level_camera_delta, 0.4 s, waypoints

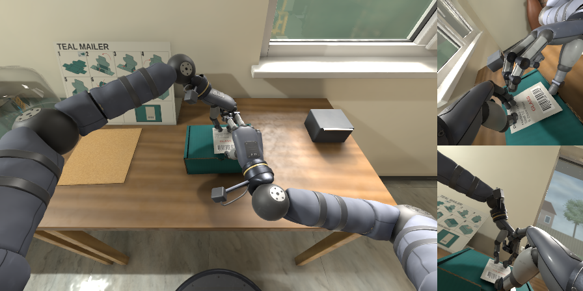R 25 374 367, -33 55 77, 1 -81 58, 84, tips 15 -7 123, 24 93 125, 7 93 125, -10 40 66, -21 39 60. L 20 414 440, 5 99 -9, -99 4 -14, 13, tips 15 -33 124, 24 -61 125, 6 -61 125, -10 -40 66, -21 -40 59. Base. Head 0 49. Camera 1294, 0 75 66, 100 0 0

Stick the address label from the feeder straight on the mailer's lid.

R500497504497500500494t500507501i500500500m500500500r500500500l500500500 L499511500499500501502t500501501i501499500m500497502r500500500l500500500 B500500500
